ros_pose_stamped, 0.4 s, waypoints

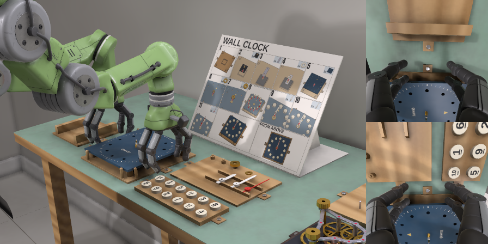R 450 -78 25, 0 0 -100, -100 0 0, 73, tips 18 -45 146, 18 44 145, -18 47 146, -18 -47 146. L 446 171 25, 0 1 -100, 100 0 0, 80, tips 18 48 147, 18 -48 147, -18 -48 146, -18 48 146. Base. Camera -297 -1075 588, 59 73 -35, 76 -64 -6
right_pose: {position: {x: 0.4503, y: -0.0781, z: 0.0247}, orientation: {x: 0.708, y: -0.706, z: 0.002, w: 0.000}}
right_gripper: {position: 0.0731}
right_thumb: {thumb_x: 0.0183, thumb_y: -0.0451, thumb_z: 0.1459}
right_index: {index_x: 0.0184, index_y: 0.0441, index_z: 0.1454}
right_middle: {middle_x: -0.0184, middle_y: 0.0466, middle_z: 0.1458}
right_ring: {ring_x: -0.0184, ring_y: -0.0467, ring_z: 0.1460}
left_pose: {position: {x: 0.4464, y: 0.1715, z: 0.0252}, orientation: {x: -0.706, y: -0.709, z: -0.001, w: 0.003}}
left_gripper: {position: 0.0796}
left_thumb: {thumb_x: 0.0184, thumb_y: 0.0477, thumb_z: 0.1465}
left_index: {index_x: 0.0184, index_y: -0.0480, index_z: 0.1467}
left_middle: {middle_x: -0.0184, middle_y: -0.0478, middle_z: 0.1464}
left_ring: {ring_x: -0.0184, ring_y: 0.0482, ring_z: 0.1462}
base: {forward: 0.0000, left: 0.0000, turn_left: 0.000}

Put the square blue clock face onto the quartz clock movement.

right_pose: {position: {x: 0.4500, y: -0.0861, z: 0.0394}, orientation: {x: 0.705, y: -0.709, z: 0.003, w: 0.003}}
right_gripper: {position: 0.0377}
right_thumb: {thumb_x: 0.0184, thumb_y: -0.0284, thumb_z: 0.1309}
right_index: {index_x: 0.0184, index_y: 0.0235, index_z: 0.1309}
right_middle: {middle_x: -0.0184, middle_y: 0.0250, middle_z: 0.1312}
right_ring: {ring_x: -0.0184, ring_y: -0.0260, ring_z: 0.1311}
left_pose: {position: {x: 0.4463, y: 0.1830, z: 0.0382}, orientation: {x: -0.706, y: -0.708, z: 0.000, w: 0.001}}
left_gripper: {position: 0.0801}
left_thumb: {thumb_x: 0.0184, thumb_y: 0.0478, thumb_z: 0.1465}
left_index: {index_x: 0.0184, index_y: -0.0483, index_z: 0.1467}
left_middle: {middle_x: -0.0184, middle_y: -0.0475, middle_z: 0.1464}
left_ring: {ring_x: -0.0184, ring_y: 0.0479, ring_z: 0.1464}
base: {forward: 0.0001, left: -0.0001, turn_left: 0.000}
